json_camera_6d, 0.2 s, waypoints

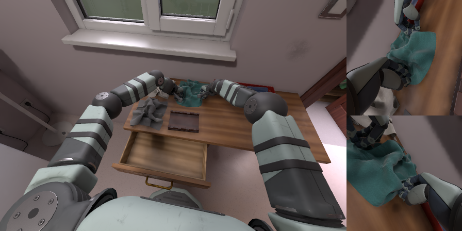R 181 -107 806, -1 58 81, -14 -81 57, 0, tips 13 39 101, 19 47 104, 3 48 104, -11 44 102. L 31 -98 799, -1 57 82, -57 67 -48, 0, tips 12 -35 103, 18 -43 105, 4 -44 104, -10 -38 103. Base. Head 10 55. Camera 1412, 0 -57 -82
{"right": {"position": [0.181, -0.107, 0.806], "rotation": [-0.990, 0.110, -0.086, -0.139, -0.807, 0.574], "gripper": 0.000, "thumb": [0.013, 0.039, 0.101], "index": [0.019, 0.047, 0.104], "middle": [0.003, 0.048, 0.104], "ring": [-0.011, 0.044, 0.102]}, "left": {"position": [0.031, -0.098, 0.799], "rotation": [0.818, 0.475, -0.323, -0.575, 0.666, -0.475], "gripper": 0.000, "thumb": [0.012, -0.035, 0.103], "index": [0.018, -0.043, 0.105], "middle": [0.004, -0.044, 0.104], "ring": [-0.010, -0.038, 0.103]}, "base": [0.000, 0.000, 0.000], "head": [0.175, 0.961]}

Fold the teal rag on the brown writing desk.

{"right": {"position": [0.181, -0.103, 0.809], "rotation": [-0.990, 0.111, -0.088, -0.142, -0.806, 0.575], "gripper": 0.000, "thumb": [0.016, 0.056, 0.093], "index": [0.017, 0.033, 0.098], "middle": [0.004, 0.042, 0.101], "ring": [-0.011, 0.045, 0.102]}, "left": {"position": [0.031, -0.097, 0.801], "rotation": [0.818, 0.475, -0.324, -0.575, 0.663, -0.479], "gripper": 0.000, "thumb": [0.016, -0.056, 0.092], "index": [0.016, -0.028, 0.097], "middle": [0.004, -0.036, 0.101], "ring": [-0.010, -0.039, 0.103]}, "base": [0.000, 0.000, 0.000], "head": [0.175, 0.961]}
